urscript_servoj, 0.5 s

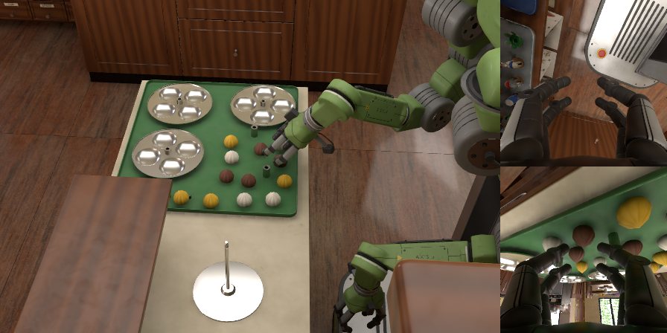R joints -34 -39 66 93 112 120 93, 453 -88 874, 54 -19 -82, 33 94 0, 41, tips 18 -29 146, 18 28 146, -18 28 146, -18 -28 146. L joints -4 -50 33 89 25 -85 49, 213 187 560, 0 0 -100, -94 -34 0, 39, tips 18 27 147, 18 -27 147, -18 -27 147, -18 27 147. Torso joints 634. Base. Camera 397 997 1889, 8 -70 -71, -99 -12 1
servoj([-0.5879, -0.6798, 1.1590, 1.6225, 1.9484, 2.0881, 1.6271]) # right
rq_move(172) # right
set_thumb([0.018, -0.029, 0.146]) # right
set_index([0.018, 0.028, 0.146]) # right
set_middle([-0.018, 0.028, 0.146]) # right
set_ring([-0.018, -0.028, 0.146]) # right
servoj([-0.0764, -0.8787, 0.5723, 1.5572, 0.4306, -1.4845, 0.8511]) # left
rq_move(177) # left
set_thumb([0.018, 0.027, 0.147]) # left
set_index([0.018, -0.027, 0.147]) # left
set_middle([-0.018, -0.027, 0.147]) # left
set_ring([-0.018, 0.027, 0.147]) # left
set_torso([0.634])
set_base([0.000, 0.000, 0.0000])

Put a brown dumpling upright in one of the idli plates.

servoj([-0.5893, -0.6680, 1.0942, 1.6300, 1.9867, 2.0252, 1.6847]) # right
rq_move(173) # right
set_thumb([0.018, -0.028, 0.146]) # right
set_index([0.018, 0.027, 0.146]) # right
set_middle([-0.018, 0.027, 0.146]) # right
set_ring([-0.018, -0.027, 0.146]) # right
servoj([-0.0764, -0.8782, 0.5718, 1.5564, 0.4303, -1.4836, 0.8507]) # left
rq_move(176) # left
set_thumb([0.018, 0.028, 0.147]) # left
set_index([0.018, -0.028, 0.147]) # left
set_middle([-0.018, -0.028, 0.147]) # left
set_ring([-0.018, 0.028, 0.147]) # left
set_base([0.000, 0.000, -0.0001])
